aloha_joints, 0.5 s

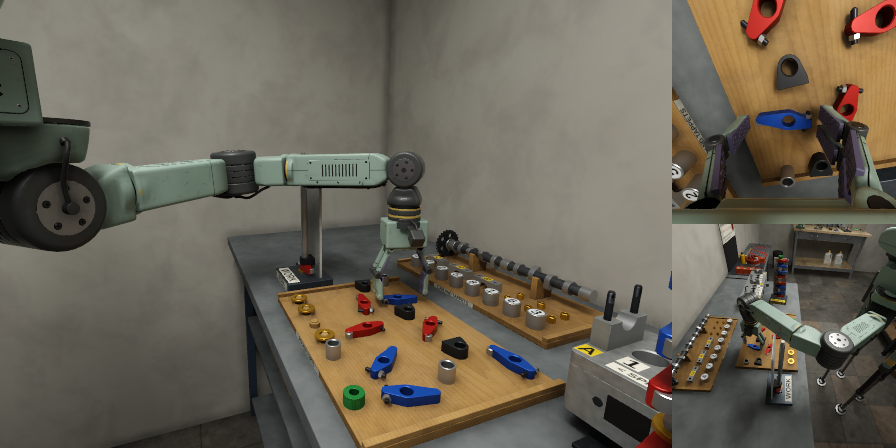R joints -20 93 89 87 87 92 64, 749 -226 44, 0 0 -100, -76 65 0, 85. Torso joints 617. Base. Camera 138 -583 327, 73 65 -21, 66 -75 0
[-0.354, 1.631, 1.546, 1.520, 1.512, 1.600, 1.109, 0.70, 0.617, 0.000, 0.000, 0.000]

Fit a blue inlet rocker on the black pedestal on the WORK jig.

[-0.356, 1.619, 1.557, 1.525, 1.525, 1.586, 1.109, 0.70, 0.617, 0.000, 0.000, 0.000]
